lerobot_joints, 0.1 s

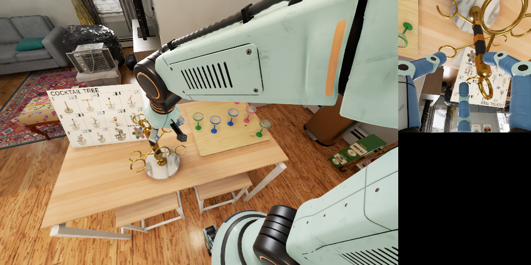R joints -34 -7 117 -10 43 -46, 375 225 1182, 35 16 -92, 6 98 19, 61, tips 0 -39 146, 33 20 146, -33 17 146. Torso joints 304. Base. Head -16 52. Camera 41 189 1550, 59 -17 -79, -27 -96 0
{"j1.pos": -33.9, "j2.pos": -6.6, "j3.pos": 117.1, "j4.pos": -9.6, "j5.pos": 42.7, "j6.pos": -45.6, "grip.pos": 43, "thumb_x.pos": 0.0, "thumb_y.pos": -38.8, "thumb_z.pos": 146.3, "index_x.pos": 33.4, "index_y.pos": 19.8, "index_z.pos": 146.4, "middle_x.pos": -32.8, "middle_y.pos": 17.4, "middle_z.pos": 146.1, "t1.pos": 304.0, "forward.pos": 0.0, "left.pos": 0.0, "turn_left.pos": 0.0, "pan.pos": -15.9, "tilt.pos": 52.0}

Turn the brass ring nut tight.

{"j1.pos": -35.1, "j2.pos": -2.5, "j3.pos": 112.6, "j4.pos": -10.5, "j5.pos": 43.2, "j6.pos": -44.0, "grip.pos": 43, "thumb_x.pos": 0.0, "thumb_y.pos": -38.4, "thumb_z.pos": 146.3, "index_x.pos": 33.4, "index_y.pos": 19.9, "index_z.pos": 146.4, "middle_x.pos": -33.1, "middle_y.pos": 18.7, "middle_z.pos": 146.1, "t1.pos": 304.0, "forward.pos": 0.1, "left.pos": 0.0, "turn_left.pos": 0.0, "pan.pos": -15.9, "tilt.pos": 52.0}
